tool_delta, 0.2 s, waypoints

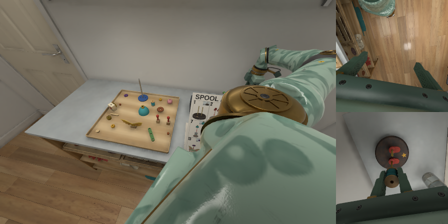R 475 424 552, 1 100 0, -20 0 -98, 26. L -384 227 -132, 0 100 0, -57 0 -82, 110. Base. Head -55 48. Camera 553, 0 74 67, 100 0 0

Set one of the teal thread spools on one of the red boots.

R500500510500500500494 L500500500500500500500 B500500500
